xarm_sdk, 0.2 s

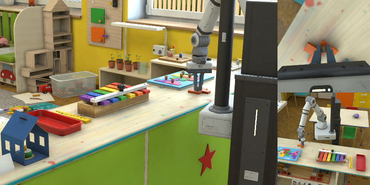R 327 363 28, 0 0 -100, -53 85 0, 13. Base. Camera -1676 -240 562, 88 40 -26, 42 -91 2
arm.set_servo_cartesian([327.3, 363.0, 27.8, -179.9, -0.3, -148.1])
arm.set_gripper_position(101)
base.move(0.0, 0.0, 0.0)

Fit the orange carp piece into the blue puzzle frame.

arm.set_servo_cartesian([327.3, 363.1, 34.6, -179.9, -0.3, -147.6])
arm.set_gripper_position(0)
base.move(0.1, 0.0, 0.0)
